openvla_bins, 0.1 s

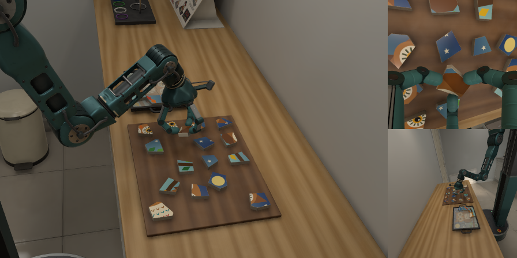R -22 7 1174, 16 90 41, -30 44 -84, 36, tips 0 -26 136, 24 14 136, -22 13 137. Base. Camera 809, 7 -78 -63

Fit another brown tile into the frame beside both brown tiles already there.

129 119 133 111 105 100 36 128 128 128 128 128 128 128 128 128 128 128 128
